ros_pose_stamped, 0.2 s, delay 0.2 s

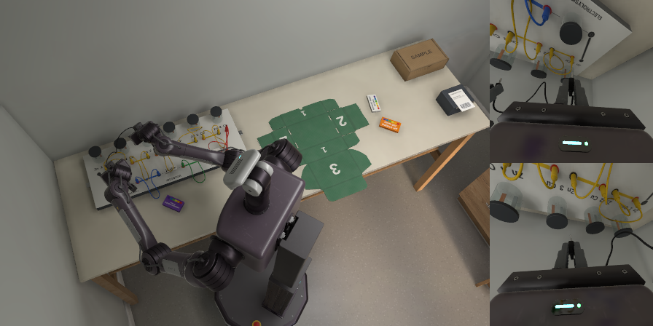R 734 -155 1043, 62 -17 -77, 26 97 0, 11. L 722 46 1042, 62 -16 -77, 26 97 0, 10. Base. Camera -151 424 2612, 23 -39 -89, -86 -51 0
right_pose: {position: {x: 0.7336, y: -0.1548, z: 1.0429}, orientation: {x: 0.122, y: 0.932, z: -0.046, w: 0.338}}
right_gripper: {position: 0.0109}
left_pose: {position: {x: 0.7215, y: 0.0458, z: 1.0420}, orientation: {x: 0.122, y: 0.932, z: -0.044, w: 0.338}}
left_gripper: {position: 0.0105}
base: {forward: 0.0000, left: 0.0000, turn_left: 0.000}

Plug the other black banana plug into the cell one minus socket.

right_pose: {position: {x: 0.7321, y: -0.1558, z: 1.0436}, orientation: {x: 0.122, y: 0.932, z: -0.045, w: 0.338}}
right_gripper: {position: 0.0000}
left_pose: {position: {x: 0.7199, y: 0.0445, z: 1.0431}, orientation: {x: 0.122, y: 0.932, z: -0.043, w: 0.338}}
left_gripper: {position: 0.0000}
base: {forward: 0.0573, left: 0.0831, turn_left: 0.100}
